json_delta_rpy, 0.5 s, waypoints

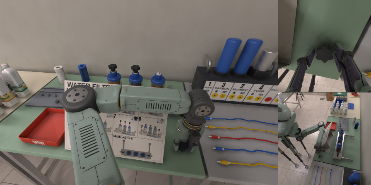R 541 -192 28, 0 0 -100, 13 -99 0, 50. Base. Camera 243 -1 544, 79 -1 -61, -1 -100 0

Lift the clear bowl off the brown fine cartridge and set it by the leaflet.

{"arm": {"position": {"x": 6.3, "y": 2.3, "z": 178.8}, "rotation": {"roll": 0.0, "pitch": 0.1, "yaw": 0.0}}}
